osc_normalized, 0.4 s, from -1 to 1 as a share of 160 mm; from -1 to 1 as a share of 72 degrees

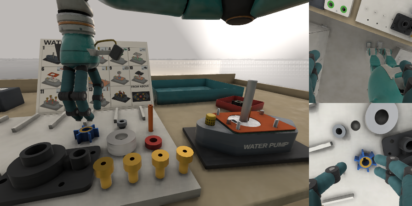R 500 -51 85, -1 0 -100, -87 49 1, 45, tips 0 -32 146, 12 30 147, -12 30 146. L 344 276 398, 0 0 -100, 0 -100 0, 126, tips 0 75 145, 12 -74 147, -12 -74 147. Base. Head -29 18. Camera 190 -44 188, 83 -45 -31, -48 -88 0

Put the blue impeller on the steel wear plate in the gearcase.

[0.003, 0.112, -0.108, 0.000, 0.001, 0.006, 0.29, 0.000, 0.000, 0.000, 0.000, 0.000, 0.000, 0.000, 0.000, 0.000, 0.000, 0.000, 0.000, 0.000, 0.000, 0.000, -1.00, 0.000, 0.000, 0.000, 0.000, 0.000, 0.000, 0.000, 0.000, 0.000, 0.000, 0.000, 0.000, 0.000, 0.000]
